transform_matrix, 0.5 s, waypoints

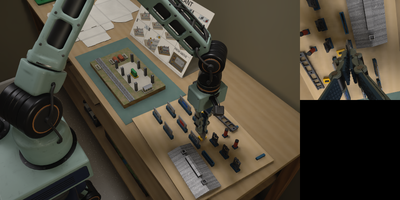R 465 -127 127, 0 0 -100, -100 9 0, 2. Base. Camera 22 -524 871, 37 58 -73, 83 -55 -2
matrix: -0.091 -0.996 -0.002 0.465 -0.996 0.091 -0.004 -0.127 0.004 0.001 -1.000 0.127; gripper: 0.002
base: 0.000 0.000 0.000

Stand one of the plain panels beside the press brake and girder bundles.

matrix: -0.061 -0.998 -0.002 0.485 -0.998 0.061 0.003 0.067 -0.003 0.002 -1.000 0.135; gripper: 0.000
